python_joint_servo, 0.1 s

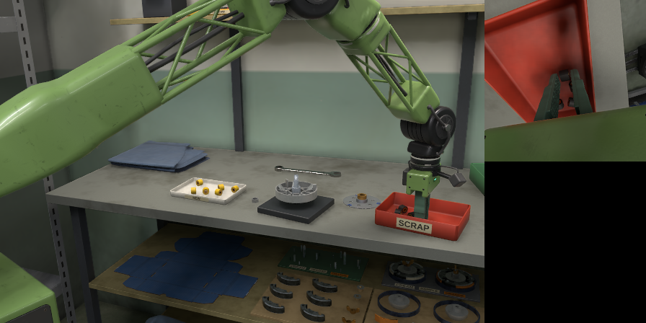R joints 18 61 76 0 44 -116, 989 -300 12, 0 0 -100, -99 -14 0, 21. Torso joints 725. Base. Camera -60 -734 511, 69 66 -30, 68 -73 -4
arm.servo_j([0.312, 1.058, 1.320, -0.004, 0.764, -2.024])
arm.gripper.move(0.021)
torso.move(0.725)
base.move(0.000, 0.000, 0.000)

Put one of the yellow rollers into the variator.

arm.servo_j([0.312, 1.042, 1.319, -0.004, 0.780, -2.024])
